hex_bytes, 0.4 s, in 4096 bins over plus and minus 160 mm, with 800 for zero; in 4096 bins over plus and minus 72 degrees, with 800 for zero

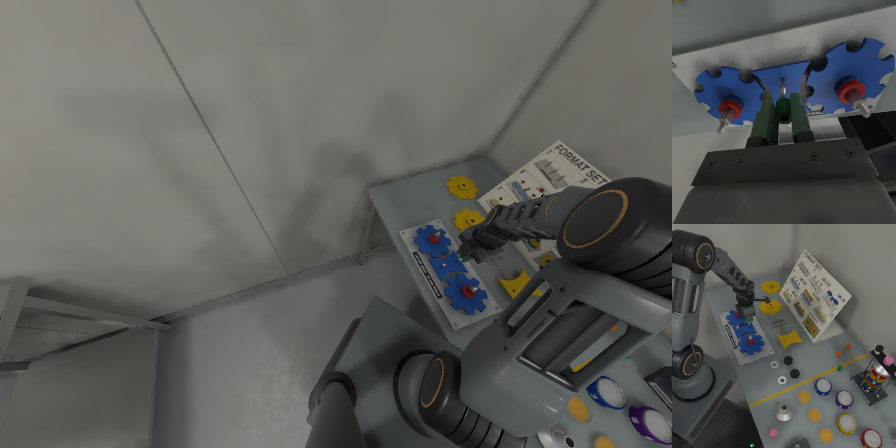R 405 644 280, 0 100 0, 32 0 -95, 18. Base. Camera 1600, 0 86 52, 100 0 0

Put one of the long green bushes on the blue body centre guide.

8237F28D3800800800E8F800800800
